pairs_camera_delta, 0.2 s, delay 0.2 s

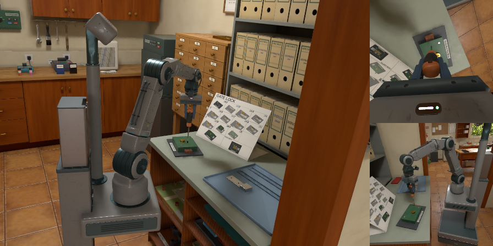R 25 -37 1655, -6 93 35, -100 -5 -4, 32. Base. Camera 750, 7 -94 -35

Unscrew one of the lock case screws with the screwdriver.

position x=-20 y=-3 z=+6 rotation rx=-0.6 ry=+6.0 rz=+2.2 grip=-10 | base forward=+0 left=+0 turn_left=+0.0
